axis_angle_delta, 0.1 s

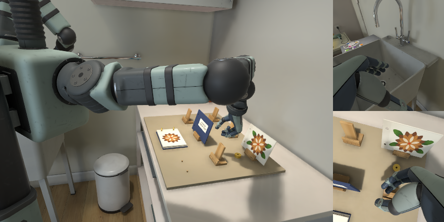R 452 -431 128, 8 70 -71, 33 -69 -64, 20, tips 13 23 105, 20 55 105, 6 56 105, -8 34 55. L 349 396 265, 53 35 -77, 55 -83 0, 81, tips 13 10 103, 18 -89 104, 3 -89 105, -11 -90 102. Base. Camera -233 -599 472, 79 48 -38, 53 -85 4

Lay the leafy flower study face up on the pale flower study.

right position: 1.4 -4.7 1.8; rotation: -0.23 -0.96 0.16 9.2; gripper: 2.0; thumb: 0.0 0.0 0.0; index: 0.0 0.0 0.0; middle: 0.0 0.0 0.0; ring: 0.0 0.0 0.0
left position: 0.0 0.0 0.0; rotation: -0.68 -0.73 0.07 0.1
base: 0.0 0.0 0.0
